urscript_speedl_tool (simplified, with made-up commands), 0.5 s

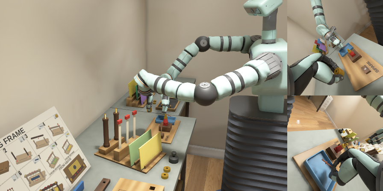R 122 639 1486, -9 100 1, -15 0 -99, 0, tips 15 32 91, 16 43 92, 6 36 55. L 28 525 1292, 0 100 0, -13 1 -99, 16, tips 13 -25 105, 17 -55 106, 3 -53 105. Base. Camera 695, 0 33 94, 100 0 0

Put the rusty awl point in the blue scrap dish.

right: speedl(in_tool([0.006, 0.002, 0.061, 0.00, 0.01, 0.01]), a=5)
right: rq_move(255)
right: set_thumb([0.000, 0.000, 0.000])
right: set_index([0.000, 0.000, 0.000])
right: set_middle([0.000, 0.000, 0.000])
left: speedl(in_tool([0.000, 0.000, 0.000, 0.00, 0.00, 0.00]), a=5)
left: rq_move(252)
left: set_thumb([0.000, 0.000, 0.000])
left: set_index([0.000, 0.000, 0.000])
left: set_middle([0.000, 0.000, 0.000])
set_base([0.000, 0.000, 0.000])
